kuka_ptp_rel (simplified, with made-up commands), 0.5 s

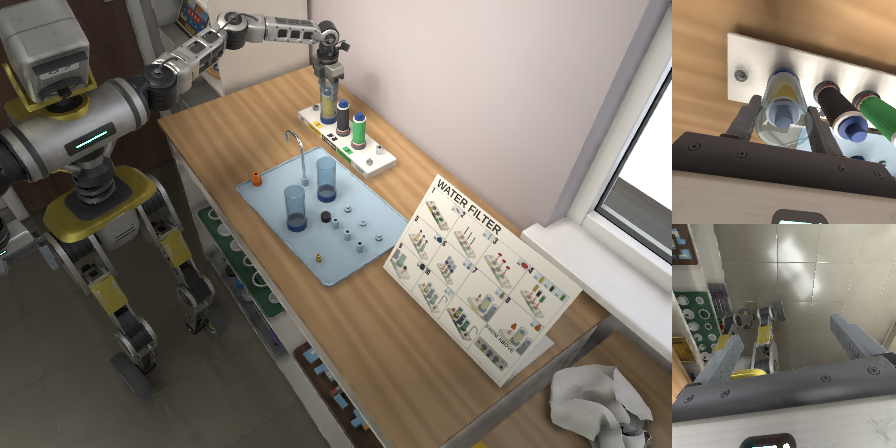R joints -12 112 32 132 -61 89 -129, 288 -283 298, 0 0 -100, 0 -100 0, 110. L joints 71 106 -92 52 -73 77 22, 130 761 141, 0 0 -100, 98 -21 0, 56. Torso joints 453. Base. Camera 1129 -305 1111, -45 50 -74, 74 67 0

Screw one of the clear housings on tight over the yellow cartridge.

R: PTP_REL {A1 0.04, A2 0.11, A3 0.09, A4 -0.04, A5 0.14, A6 0.03, A7 0.02}
L: PTP_REL {A1 2.13, A2 -0.35, A3 -0.86, A4 -0.79, A5 -1.09, A6 0.87, A7 -57.60}
L: GRIP(49.6)
